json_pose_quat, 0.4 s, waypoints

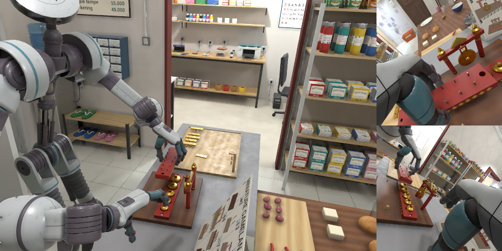R 620 -355 994, 22 43 -88, 37 79 48, 119, tips 21 -14 152, 30 130 154, 6 130 154. L 559 28 978, 1 -1 -100, -100 -9 -1, 52, tips 21 -22 153, 34 -94 155, 9 -94 154. Base. Camera 909 -969 1620, -24 88 -41, 96 28 4
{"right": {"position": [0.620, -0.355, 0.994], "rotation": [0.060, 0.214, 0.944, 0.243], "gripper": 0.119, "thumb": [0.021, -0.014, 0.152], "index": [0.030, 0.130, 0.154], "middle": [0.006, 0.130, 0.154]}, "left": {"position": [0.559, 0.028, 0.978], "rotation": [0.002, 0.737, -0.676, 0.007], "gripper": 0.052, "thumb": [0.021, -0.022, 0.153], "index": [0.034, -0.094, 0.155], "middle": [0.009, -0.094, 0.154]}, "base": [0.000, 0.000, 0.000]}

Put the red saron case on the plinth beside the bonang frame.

{"right": {"middle": [0.006, 0.130, 0.155]}, "left": {"position": [0.531, -0.076, 0.963], "gripper": 0.037, "thumb": [0.023, -0.050, 0.147], "index": [0.032, -0.080, 0.152], "middle": [0.009, -0.081, 0.151]}}
